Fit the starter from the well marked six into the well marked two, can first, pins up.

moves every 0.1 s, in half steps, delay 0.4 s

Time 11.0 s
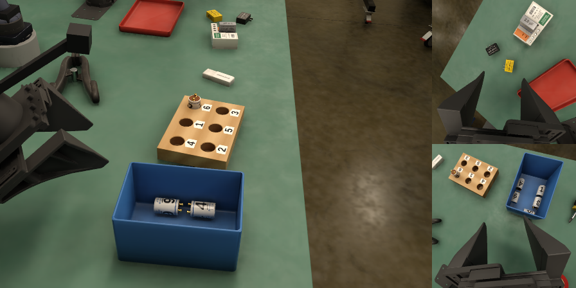C541 R470595355550583524544499410075 L503596510533594489414525456075

hold
R505500504492488498500
R514500510478470495495
R522500524462446493500
R530502540450424492500
R538500549440410488500
R542498551437404486495
R543500556437402486500
R544504558438402485500
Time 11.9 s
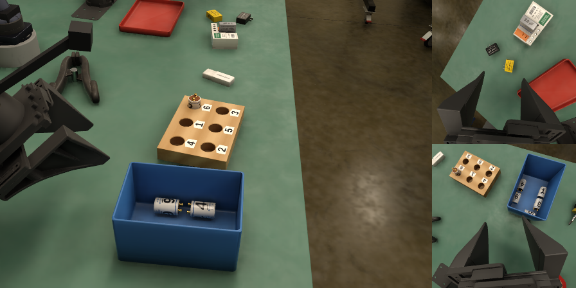C541 R470595356549584525550497414070 L503596510533594489414525456075

R544506558438402485500
R545506559440400484495
R546506558442400483500
R546504558442400483500
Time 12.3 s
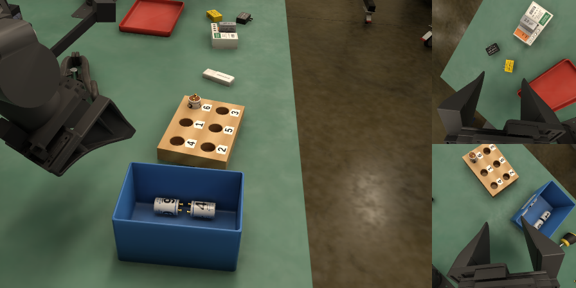C541 R475595365543587525578478442065 L503596510533594489414525456075

R546506558442400480500
R546508558442398480495
R546510558444398479500
R546510558444398479500
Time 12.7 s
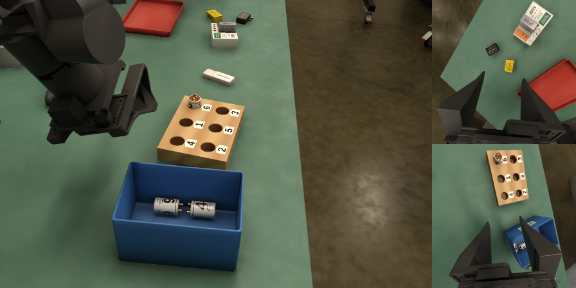C541 R479595374538590523592466479060 L503596510533594489414525456075

R549510554446398478500
R549510554446398478495
R549512552447396477500
R548516550447396477500
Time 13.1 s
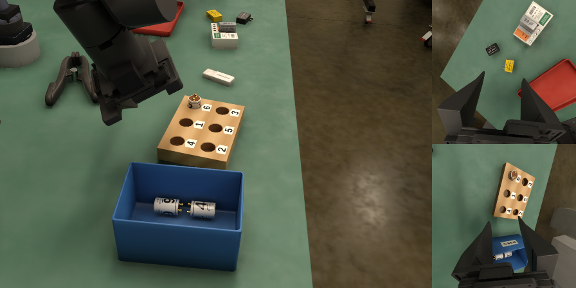C541 R484596384535591520588460527055 L503596510533594489414525456075

R548518545447396477500
R547520544446396475495
R546520539448396474500
R547522537447394472500
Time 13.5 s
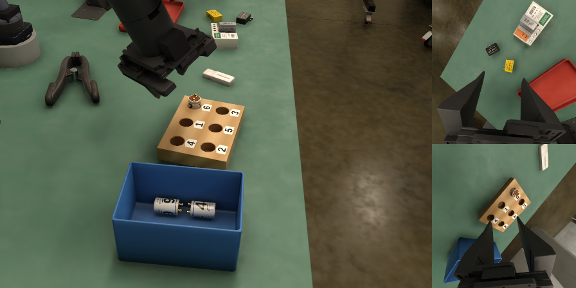C541 R489597395535592516559465573050 L503596510533594489414525456075

R538528530452402476500
R526536522458414482500
R514538515465432486500
R508534509476452492500
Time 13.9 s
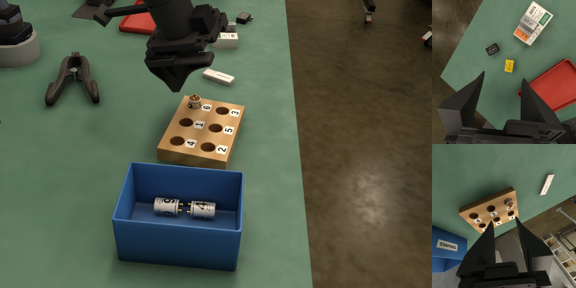C541 R493600402536592513520479596045 L503596510533594489414525456075

R503530505
hold
hold
R497522499492494503500
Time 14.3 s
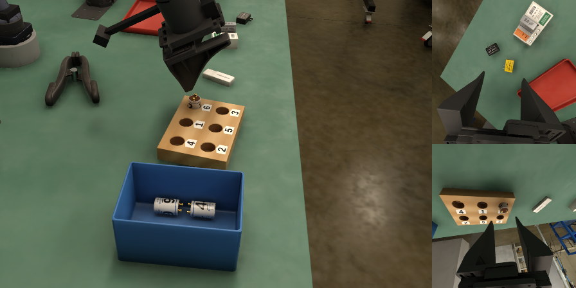C541 R495604407539592512480496598045 L503596510533594489414525456075

R497520499
hold
R509518504496498500500
R528514506500498496500
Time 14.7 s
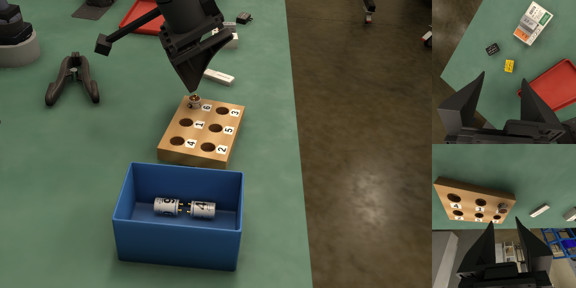C541 R495605408540591511469501595045 L503596510533594489414525456075

R534528509
R531550508501498497500
R525562506499498498500
R515564502
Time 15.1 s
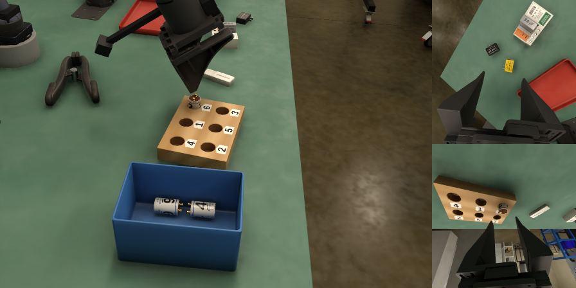C541 R496605408540591511469502595045 L503596510533594489414525456075

R502562499498498501500
R492554495497498507500
R492540495
hold
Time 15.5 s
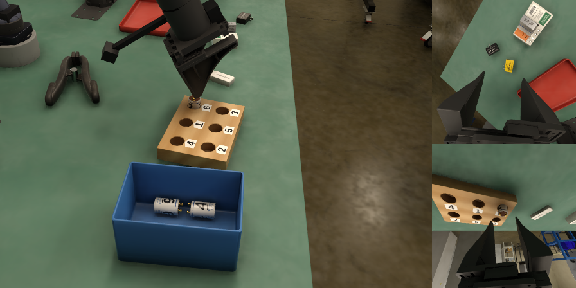C541 R498609408540591511468502595045 L503596510533594489414525456075

hold
hold
R496520498499498503470
R494520499
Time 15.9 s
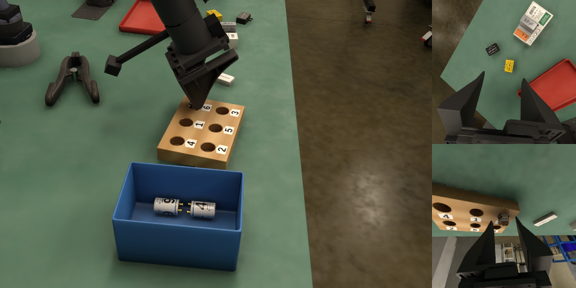C541 R498614408539591511468502595045 L503596510533594489414525456075

hold
R494520499498498504500
hold
R496502500498500501494
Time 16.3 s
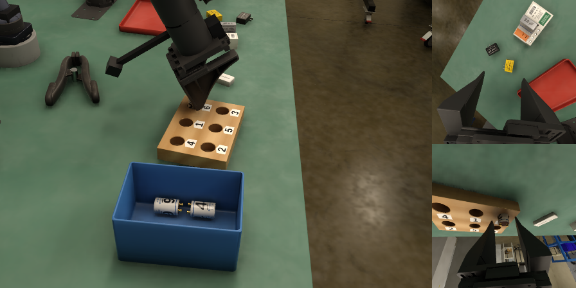C541 R498615408540591511468502595032 L503596510533594489414525456075

R498474501500500500500
R498454501
R496438500
R498436489499508503500
R502446470499520506500
R507458444498526508500
R513468416500528512500
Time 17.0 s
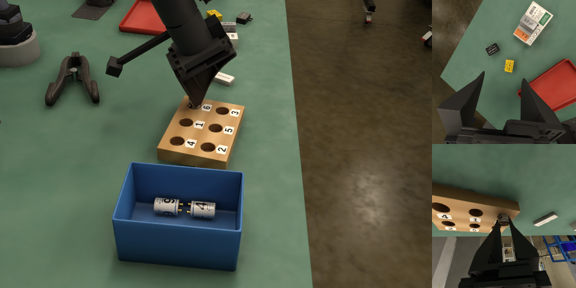C541 R498614408539591511468503595020 L503596510533594489414525456075

R524476388500530512500
R530484372501530509500
R529494375501532509500
R525508390499532510500
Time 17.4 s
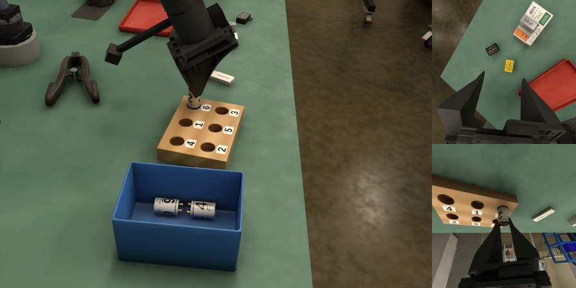C541 R499609407538592510471502596020 L503596510533594489414525456075

R516522417499526510500
R510532444501516509500
R504532469502508506500
R502526485
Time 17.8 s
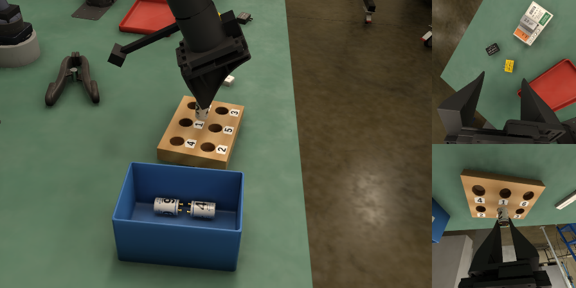C541 R502605394537593504484502599020 L503596510533594489414525456075

hold
hold
hold
hold
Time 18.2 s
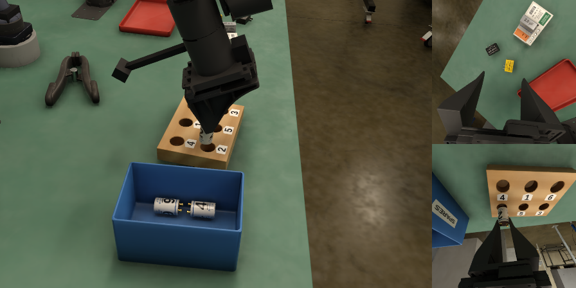C541 R504608381534594499497502600020 L503596510533594489414525456075

R500516500502498503500
R507514507501494502500
R513512513502490499500
R510520515503490501500
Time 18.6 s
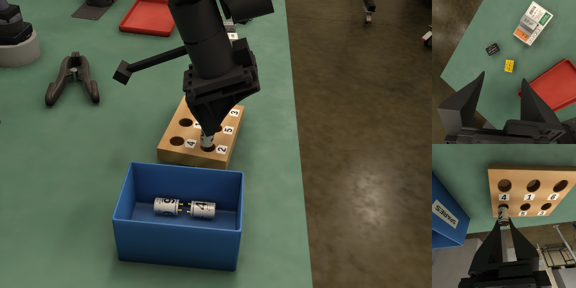C541 R505608380535594499497502600020 L503596510533594489414525456075

R504528514501490502500
R505526511502494499500
R504520510502494496500
R504518510502496492500
R505512508501496487500
R506510510501496483500
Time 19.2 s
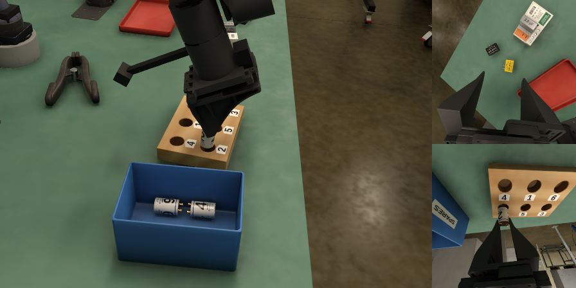C541 R505608381535594500495502600020 L503596510533594489414525456075

R507508507502496480500
R507504507
R506502506
R502504506501496490500
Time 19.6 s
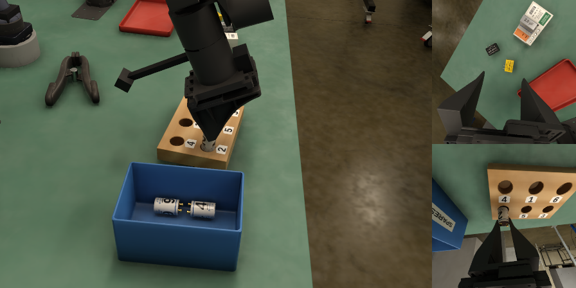C541 R505610381536593500495502600020 L503596510533594489414525456075

R499508506500496496500
R497504507
hold
hold
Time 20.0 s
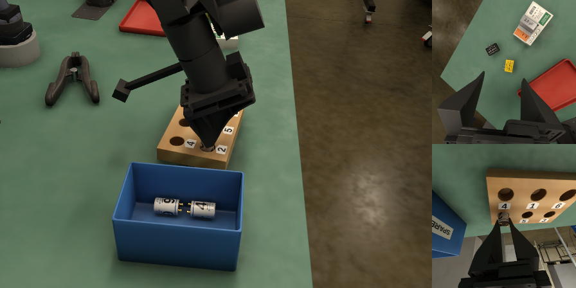C541 R505614381540592500494502600020 L503596510533594489414525456075

R497504507499498498525
hold
hold
hold
R498486504
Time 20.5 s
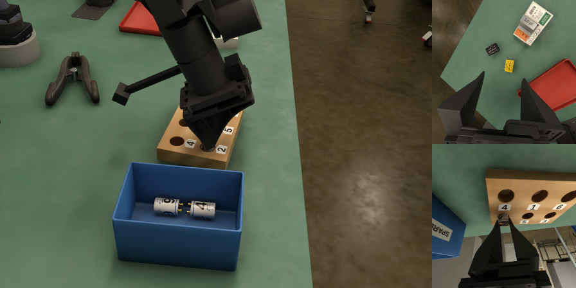C541 R505615381541591500494502600020 L503596510533594489414525456075

R499462503501500497500
R494436502500500500500
R484410501501500502500
R474380500501500502500
R461358501
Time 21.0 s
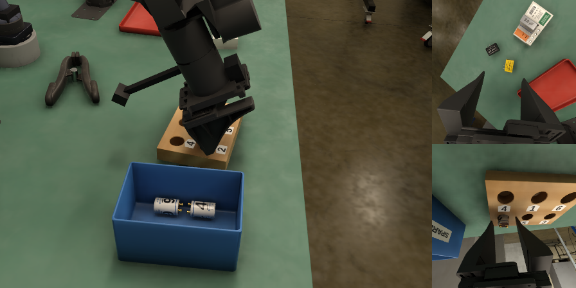C541 R505615381541591500494502600045 L503596510533594489414525456075

R446354504
R434364504500500500500
R437384505500500500500
R451408505501502497500
